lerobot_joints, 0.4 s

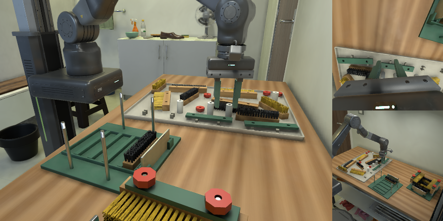R joints 13 58 61 0 60 63, 660 -203 84, 0 0 -100, -97 -25 0, 37. Torso joints 434. Base. Camera 693 -799 301, -30 88 -38, 95 32 -1
{"j1.pos": 12.7, "j2.pos": 58.5, "j3.pos": 61.5, "j4.pos": -0.1, "j5.pos": 59.8, "j6.pos": 62.8, "grip.pos": 34, "t1.pos": 434.5, "forward.pos": 0.0, "left.pos": 0.0, "turn_left.pos": 0.0}

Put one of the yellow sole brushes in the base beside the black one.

{"j1.pos": 5.2, "j2.pos": 63.4, "j3.pos": 51.3, "j4.pos": 0.2, "j5.pos": 65.1, "j6.pos": 62.2, "grip.pos": 34, "t1.pos": 434.5, "forward.pos": 0.0, "left.pos": 0.0, "turn_left.pos": 0.0}
